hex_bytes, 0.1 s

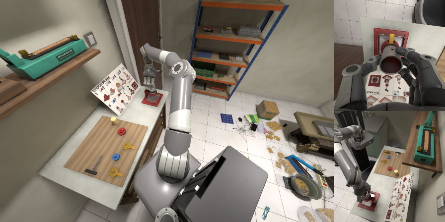R -134 633 800, 1 100 0, -25 0 -97, 49, tips 0 -33 175, 30 24 176, 0 39 178, -30 25 176. Base. Camera 1627, 0 79 61, 100 0 0

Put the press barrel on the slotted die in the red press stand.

8017F78057F9800971C5980080080080080D808800800800800800800800800800
